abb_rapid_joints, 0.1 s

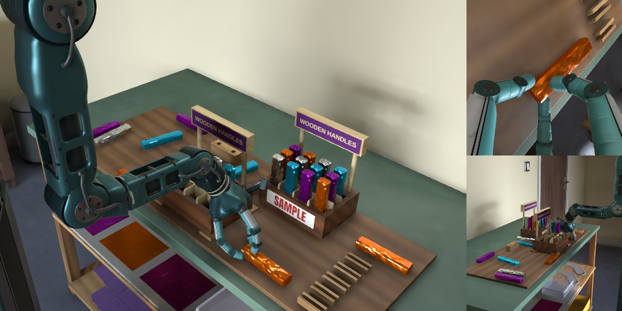R joints -26 -8 97 -14 -54 142, 412 41 36, 29 -53 -79, -59 -76 30, 26, tips 0 -23 152, 15 9 150, -20 12 152. Torso joints 787. Base. Camera 141 -757 834, 23 81 -55, 97 -26 2
MoveAbsJ [-26.3,-7.8,96.8,-14.0,-54.4,141.9], vmax, fine, tool0;
g_MoveTo 26.1;
Set_thumb [0.0,-22.9,152.2];
Set_index [15.3,8.8,150.2];
Set_middle [-20.3,11.7,152.2];
Set_torso [787.3];
Set_base [0.0,0.0,0.0];

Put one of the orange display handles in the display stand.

MoveAbsJ [-25.9,-7.8,97.6,-13.1,-55.1,141.2], vmax, fine, tool0;
g_MoveTo 10.8;
Set_thumb [0.0,-5.9,144.2];
Set_index [1.3,0.9,143.2];
Set_middle [-0.3,-1.3,140.2];
Set_base [0.2,0.0,0.0];
